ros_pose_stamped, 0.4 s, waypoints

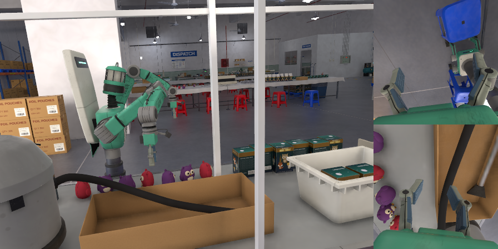R 263 -631 240, 1 -9 -100, -20 -98 8, 50. L 481 315 255, 0 0 -100, 0 -100 0, 116. Base. Camera 247 -1736 646, 16 96 -22, 98 -18 -6
right_pose: {position: {x: 0.2630, y: -0.6306, z: 0.2396}, orientation: {x: 0.994, y: -0.099, z: 0.009, w: 0.043}}
right_gripper: {position: 0.0498}
left_pose: {position: {x: 0.4813, y: 0.3151, z: 0.2546}, orientation: {x: -1.000, y: 0.000, z: 0.001, w: 0.000}}
left_gripper: {position: 0.1160}
base: {forward: 0.0000, left: 0.0000, turn_left: 0.000}

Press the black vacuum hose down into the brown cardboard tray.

right_pose: {position: {x: 0.2564, y: -0.5857, z: 0.2744}, orientation: {x: 0.995, y: -0.086, z: 0.029, w: 0.048}}
left_pose: {position: {x: 0.4812, y: 0.3155, z: 0.2543}, orientation: {x: -1.000, y: 0.000, z: 0.001, w: 0.000}}
base: {forward: 0.0000, left: -0.0001, turn_left: 0.000}
